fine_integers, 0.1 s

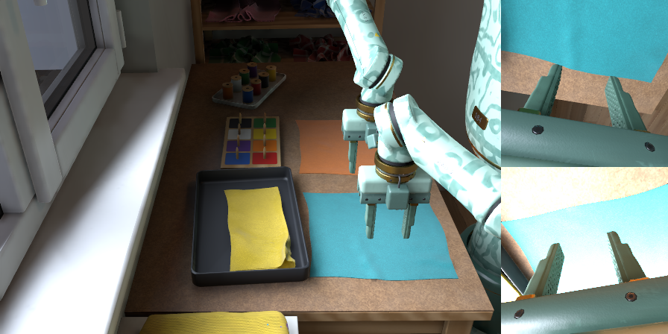R 334 -55 89, 0 0 -100, -99 10 0, 50. L 348 152 91, -1 0 -100, -100 10 1, 51. Base. Camera 616 889 715, -4 -84 -54, -100 6 -3
33374,-5491,8872,-21009,23285,-16,5029,34787,15176,9091,21080,-23245,-136,5054,0,0,0

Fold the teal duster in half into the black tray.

33410,-5487,8433,-21009,23285,-15,5029,34823,15180,8650,21080,-23248,-140,5054,-7,14,2
